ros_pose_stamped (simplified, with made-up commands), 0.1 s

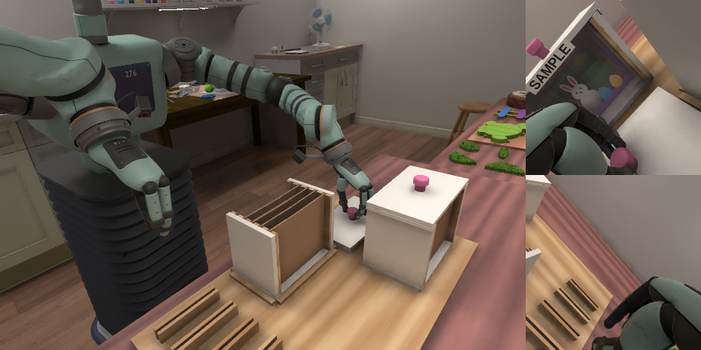R 561 -242 988, 0 0 -100, 99 -12 0, 6, tips 13 26 105, 13 53 105, 5 37 62. L 659 154 827, 0 0 -100, -99 16 0, 18, tips 13 -21 104, 18 -52 105, 4 -52 105. Base. Camera 877 -419 1207, -56 70 -43, 80 60 -7
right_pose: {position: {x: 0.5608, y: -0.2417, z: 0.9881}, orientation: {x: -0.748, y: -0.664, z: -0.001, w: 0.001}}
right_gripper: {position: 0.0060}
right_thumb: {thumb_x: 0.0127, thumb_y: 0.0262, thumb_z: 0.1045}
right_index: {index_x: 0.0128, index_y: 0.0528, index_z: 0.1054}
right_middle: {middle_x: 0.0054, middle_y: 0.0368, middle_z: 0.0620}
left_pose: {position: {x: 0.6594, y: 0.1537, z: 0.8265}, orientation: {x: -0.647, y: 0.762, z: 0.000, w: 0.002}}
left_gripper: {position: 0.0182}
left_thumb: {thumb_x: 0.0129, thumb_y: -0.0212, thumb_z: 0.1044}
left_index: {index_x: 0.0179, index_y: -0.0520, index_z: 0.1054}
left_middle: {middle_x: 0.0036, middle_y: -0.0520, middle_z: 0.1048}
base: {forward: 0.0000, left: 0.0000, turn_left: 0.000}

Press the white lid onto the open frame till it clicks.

right_pose: {position: {x: 0.5608, y: -0.2414, z: 0.9882}, orientation: {x: -0.748, y: -0.664, z: -0.001, w: 0.000}}
right_gripper: {position: 0.0058}
right_thumb: {thumb_x: 0.0123, thumb_y: 0.0258, thumb_z: 0.1048}
right_index: {index_x: 0.0127, index_y: 0.0525, index_z: 0.1053}
right_middle: {middle_x: 0.0053, middle_y: 0.0369, middle_z: 0.0616}
left_pose: {position: {x: 0.6598, y: 0.1538, z: 0.8317}, orientation: {x: -0.647, y: 0.762, z: -0.001, w: 0.002}}
left_gripper: {position: 0.0022}
left_thumb: {thumb_x: 0.0138, thumb_y: -0.0322, thumb_z: 0.1024}
left_index: {index_x: 0.0169, index_y: -0.0460, index_z: 0.1034}
left_middle: {middle_x: 0.0036, middle_y: -0.0499, middle_z: 0.1033}
base: {forward: -0.0001, left: 0.0002, turn_left: 0.001}
